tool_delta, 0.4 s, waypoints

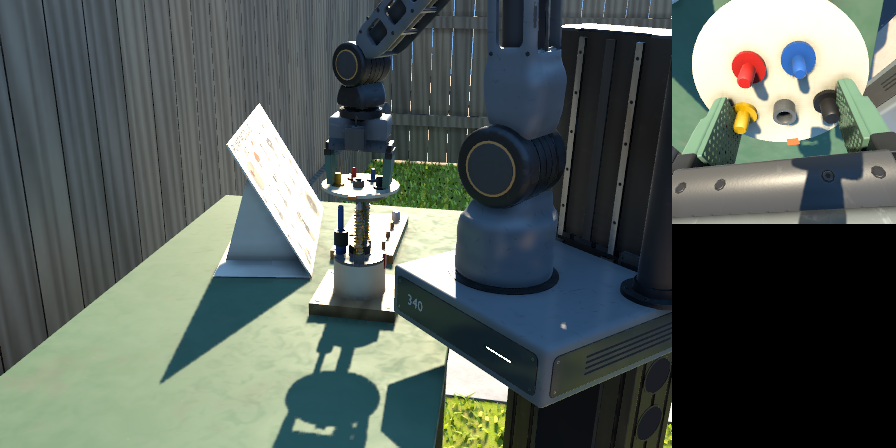R 39 326 1137, -1 100 1, 97 1 -23, 83. Base. Camera 561, 0 34 94, 100 0 0

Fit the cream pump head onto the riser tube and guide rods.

R500500510500500500490 B500500500
